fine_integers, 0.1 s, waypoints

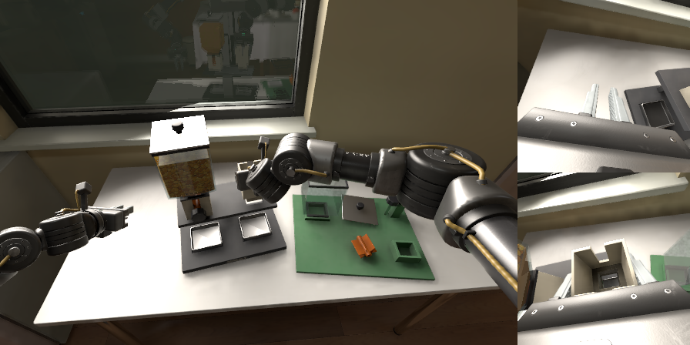R 651 75 249, 72 26 -64, 34 -94 0, 74. L 553 440 171, 79 0 -62, 0 -100 0, 20. Base. Camera 132 8 756, 72 7 -69, 9 -100 0
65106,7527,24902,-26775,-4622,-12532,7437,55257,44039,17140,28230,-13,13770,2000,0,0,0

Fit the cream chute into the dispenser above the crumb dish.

65040,7516,24845,-26769,-4632,-12501,6434,55270,43987,17111,28264,56,13760,2040,31,0,1
